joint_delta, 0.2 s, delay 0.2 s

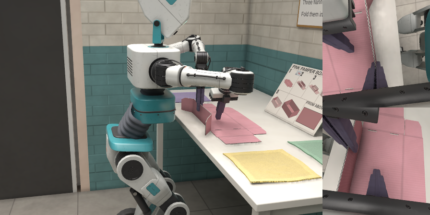R joints 91 45 -95 123 92 -61 -11, 367 -50 33, 2 42 -91, 100 -3 0, 0. L joints 104 16 -96 122 100 -81 13, 291 16 59, 0 0 -100, -100 3 0, 3. Torso joints 265. Base. Camera -284 -1582 536, 22 94 -27, 97 -23 1

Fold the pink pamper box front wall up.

R498498499551475501542501 L505498505545499505559503 B500500500
